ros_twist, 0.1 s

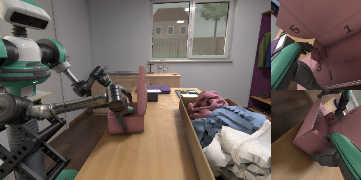R 585 -106 826, 20 12 -97, -17 98 9, 6, tips 14 48 123, 21 69 125, 4 71 125, -12 72 121, -28 73 109. L 510 130 870, 7 4 -100, -90 -44 -8, 96, tips 15 20 118, 21 -114 120, 4 -115 121, -13 -114 117, -28 -111 97. Base. Camera 709 -684 1131, -13 97 -21, 99 13 -1

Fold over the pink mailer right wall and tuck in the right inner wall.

right_twist: {linear: {x: -0.003, y: 0.005, z: -0.036}, angular: {x: 0.00, y: 0.00, z: 0.00}}
right_gripper: {position: 0.000}
right_thumb: {thumb_x: -0.006, thumb_y: -0.024, thumb_z: 0.016}
right_index: {index_x: 0.001, index_y: 0.014, index_z: 0.004}
right_middle: {middle_x: -0.003, middle_y: 0.016, middle_z: 0.005}
right_ring: {ring_x: 0.000, ring_y: 0.000, ring_z: 0.000}
right_little: {little_x: 0.000, little_y: 0.000, little_z: 0.000}
left_twist: {linear: {x: 0.000, y: 0.000, z: 0.000}, angular: {x: 0.00, y: 0.00, z: 0.00}}
left_gripper: {position: 0.096}
left_thumb: {thumb_x: 0.000, thumb_y: 0.000, thumb_z: 0.000}
left_index: {index_x: 0.000, index_y: 0.000, index_z: 0.000}
left_middle: {middle_x: 0.000, middle_y: 0.000, middle_z: 0.000}
left_ring: {ring_x: 0.000, ring_y: 0.000, ring_z: 0.000}
left_little: {little_x: 0.000, little_y: 0.000, little_z: 0.000}
cmd_vel: {linear: {x: 0.000, y: 0.000}, angular: {z: 0.00}}
